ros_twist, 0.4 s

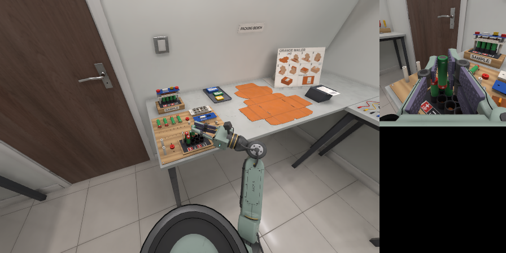R 638 5 120, 38 92 0, 92 -38 0, 17. Base. Head 4 44. Camera 238 6 517, 72 5 -70, 7 -100 0

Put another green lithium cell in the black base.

twist: {linear: {x: 0.000, y: 0.000, z: -0.053}, angular: {x: 0.01, y: 0.00, z: 0.01}}
gripper: {position: 0.009}
cmd_vel: {linear: {x: 0.000, y: 0.000}, angular: {z: 0.000}}
head: {pan: 0.00, tilt: 0.00}
